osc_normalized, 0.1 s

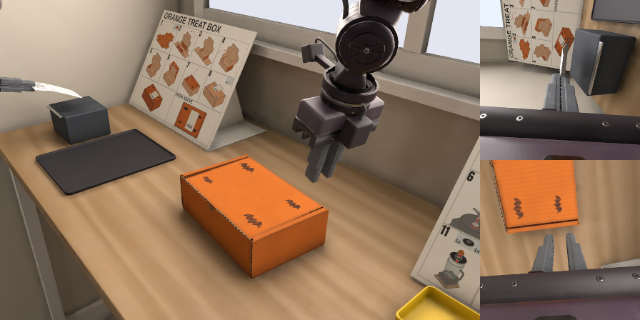R 476 -189 164, 4 26 -97, 99 -14 0, 17. L 269 531 150, 97 -1 -26, -26 0 -97, 0. Base. Camera 38 -542 471, 56 69 -47, 78 -63 0

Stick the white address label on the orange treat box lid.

[0.000, 0.000, 0.000, 0.000, 0.000, 0.000, 0.70, 0.000, 0.000, 0.000, 0.000, 0.000, 0.000, 1.00, 0.000, 0.000, 0.000]
